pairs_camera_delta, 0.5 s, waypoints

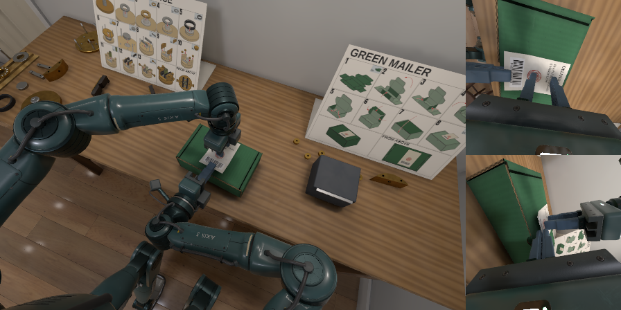R -62 36 603, 44 -64 63, 16 -63 -76, 0. L -28 -21 630, -3 42 91, 47 -79 39, 29. Base. Camera 648, 3 -43 -90

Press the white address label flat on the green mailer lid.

R: position x=+1 y=-5 z=-6 rotation rx=+0.1 ry=+0.0 rz=-0.1 grip=+14 | L: position x=-1 y=+3 z=+7 rotation rx=+0.1 ry=-0.1 rz=+0.0 grip=-1
